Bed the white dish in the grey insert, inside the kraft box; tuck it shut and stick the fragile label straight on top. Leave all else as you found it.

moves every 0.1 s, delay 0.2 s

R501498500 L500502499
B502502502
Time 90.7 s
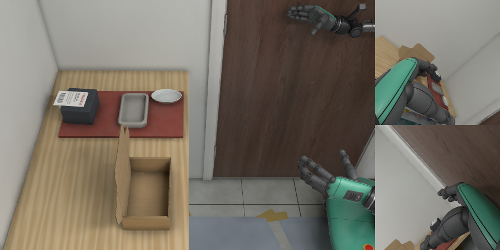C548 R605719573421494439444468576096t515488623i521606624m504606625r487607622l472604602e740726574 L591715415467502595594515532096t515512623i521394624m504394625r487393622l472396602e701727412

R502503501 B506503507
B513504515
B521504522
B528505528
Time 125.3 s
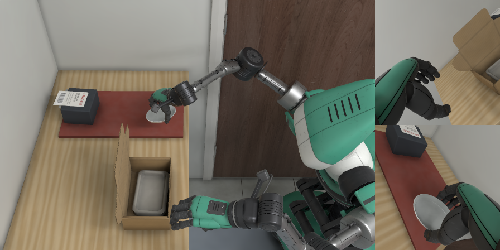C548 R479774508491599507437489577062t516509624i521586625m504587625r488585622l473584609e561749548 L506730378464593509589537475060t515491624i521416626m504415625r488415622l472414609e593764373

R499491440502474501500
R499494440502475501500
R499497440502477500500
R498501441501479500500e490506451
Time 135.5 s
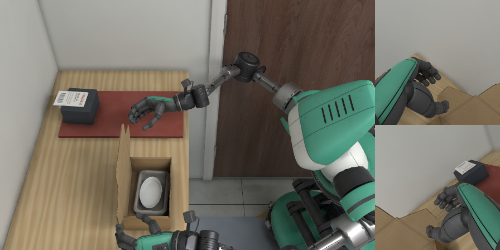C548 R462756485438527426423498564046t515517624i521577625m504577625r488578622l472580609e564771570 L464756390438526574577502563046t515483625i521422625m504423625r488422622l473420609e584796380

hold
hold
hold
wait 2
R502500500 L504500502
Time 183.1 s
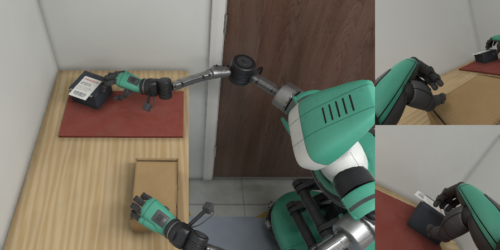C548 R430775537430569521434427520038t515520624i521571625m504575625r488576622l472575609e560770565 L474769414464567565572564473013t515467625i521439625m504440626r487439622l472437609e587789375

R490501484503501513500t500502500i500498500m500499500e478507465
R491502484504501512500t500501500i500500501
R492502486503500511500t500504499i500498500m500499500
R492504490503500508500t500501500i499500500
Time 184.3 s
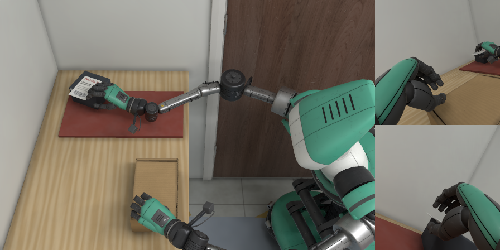C548 R416775528414543526459410513030t515524624i521569625m504569625r488570622l472572609e551776550 L474769414464567565572564473013t515467625i521439625m504440626r487439622l472437609e587789375

hold
hold
hold
R498502502t500504500i500496500m500495500r500495500l500495500
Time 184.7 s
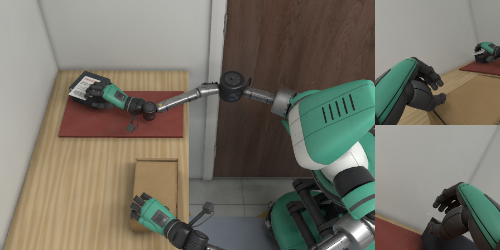C548 R414775529414543526459410513030t515524624i521569625m504569625r488570622l472572609e550776548 L474769414464567565572564473013t515467625i521439625m504440626r487439622l472437609e587789375

R492504503501500501500t500505500i500495500
R490505502501499501500t500505500i500495500m500495500r500494500l501495500
R493504505t500504500i500495500m500495500r500494500l501495500
R500501499t500504500i500495500m500495500r500494500l500495500
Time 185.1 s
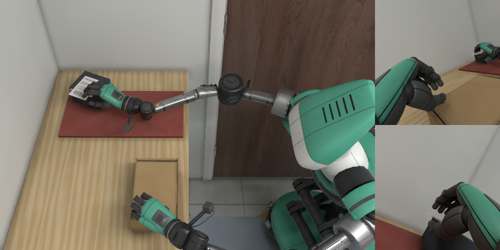C548 R411776531413542528460409513023t515528624i521566625m504565625r488566622l472568609e548777545 L474769414464567565572564473013t515467625i521439625m504440626r487439622l472437609e587789375

Rt500504500i500495500m500495500r500494500l500495500
Rt500504500i500495500m500495500r500494500l500495500
Rt500504500i500495500m500495500r500494500l500495500
Rt500504500i500494500m500495500r500494500l500495500
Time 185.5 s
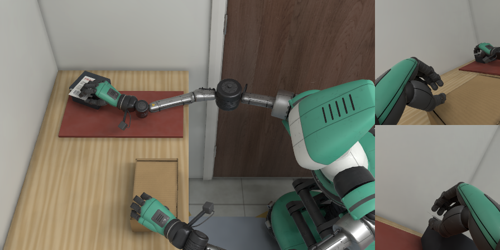C548 R407776534413542528460409513012t515532624i521560626m504559626r488559622l472562609e547778539 L474769414464567565572564473013t515467625i521439625m504440626r487439622l472437609e587789375

Rt500505500i500494500m500494500r500495500l500495500
Rt500505500i500494500l500495500
Rt500505500
Rt500503499i500497499m500498499r500495499l500494500
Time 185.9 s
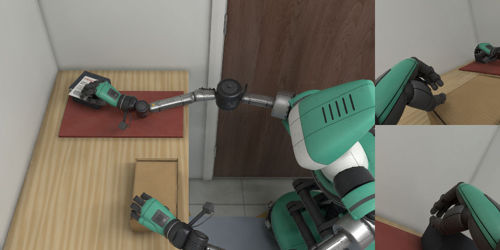C548 R408776534413542528460409513001t515537625i521553626m504553626r487552622l472556609e547778539 L474769414464567565572564473013t515467625i521439625m504440626r487439622l472437609e587789375

Rt500507497i500496498m500497498
Rt500511495i499494497m500496497r500497499
R509502491t501512496r501497499
Ri499493497m500496498
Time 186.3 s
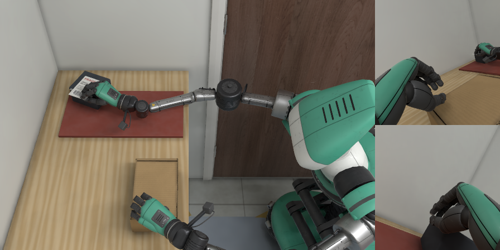C548 R408776534413541528460409512000t515538624i521552626m504552626r487550622l472550609e547778539 L474769414464567565572564473013t515467625i521439625m504440626r487439622l472437609e587789375

Rr501496498
hold
hold
R510498488r501497499
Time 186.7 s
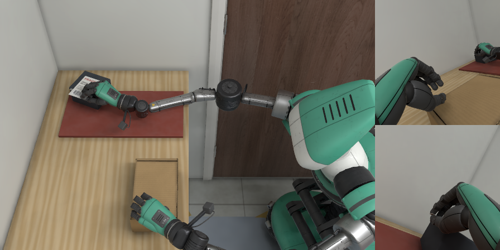C548 R407776534413541528461409512000t515539624i521552625m504552625r487550622l472549609e547778539 L474769414464567565572564473013t515467625i521439625m504440626r487439622l472437609e587789375

R510492484
R511482475e493505466
R513472465e493503462
R516472457500496500500e494501466
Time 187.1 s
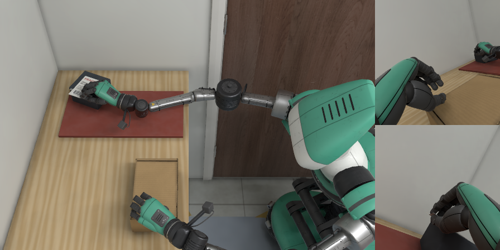C548 R407775534414542528460409513000t514540624i521552625m504551625r488549622l472549609e547777539 L474770415464567565572564473013t515467625i521439625m504440626r487439622l472437609e587789375

R520475457
R525480464500495501500
R531486469500494500500
R537491466499492500500
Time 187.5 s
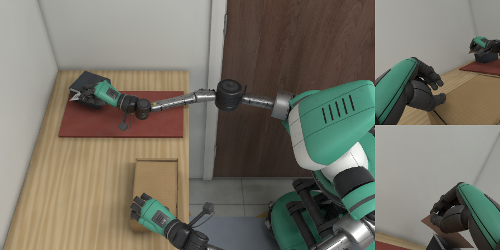C548 R411764521414542527460409512000t515540624i521552625m504550625r488548622l472549609e546776537 L474769414464567565572564473013t515467625i521439625m504440626r487439622l472437609e587789375

R543494460499490500500
R547495459500490499500e503503508
R549496458500489499500e502501506
R550495457500489499500e501500502
